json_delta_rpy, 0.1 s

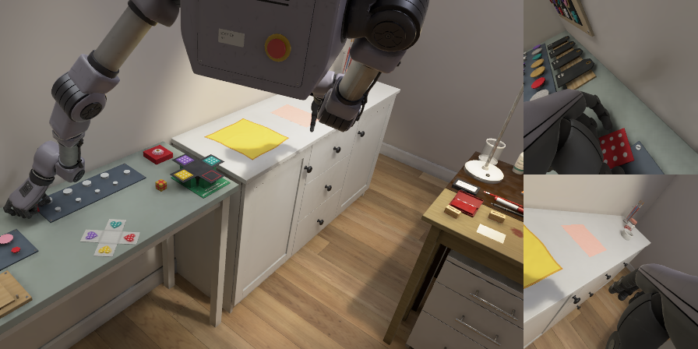R 623 -13 195, 0 0 -100, 100 0 0, 96, tips 15 -12 123, 26 105 124, 5 106 125, -16 106 122, -40 102 103. L -66 680 2, 23 14 -96, 89 -44 15, 31, tips 16 -15 109, 24 -77 110, 5 -43 74, -11 -40 66, -27 -38 59. Base. Camera -777 -267 872, 80 25 -55, 36 -93 10

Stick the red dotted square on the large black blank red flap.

{"left": {"position": {"x": -0.2, "y": -0.4, "z": 0.3}}}
